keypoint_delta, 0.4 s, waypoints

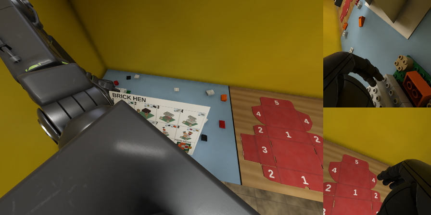R 519 225 31, 0 100 0, 65 0 76, 81, tips 13 -10 103, 18 89 104, 3 90 105, -11 90 102, -24 88 86. L -301 563 416, 5 94 33, -98 -1 17, 50, tips 14 -5 105, 21 -68 106, 6 -68 105, -8 -36 47, -18 -35 42. Base. Head 40 61. Camera 1488, 0 88 48, 100 0 0

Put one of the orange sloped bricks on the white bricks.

R500500499501501501501500501 L535488522486512460503511457t499501500i500493500m500493500r500502506l501503507 B500500500 E500500
